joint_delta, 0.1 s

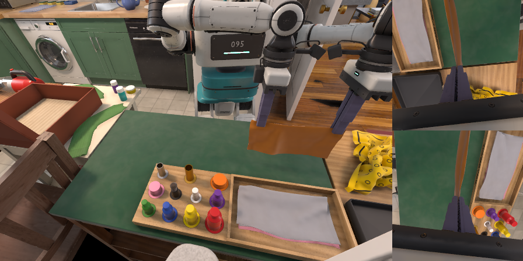R joints 121 3 -101 74 -65 89 -11, 476 29 191, 12 -3 -99, 97 -19 12, 2. L joints 108 42 -85 88 99 -101 -54, 516 226 191, 12 -3 -99, -97 20 -12, 2. Torso joints 206. Base. Camera 873 -146 553, -71 -3 -70, 0 100 -5

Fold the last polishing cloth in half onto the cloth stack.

R496501485483462481480498 L487484505475465538486498 B500500500
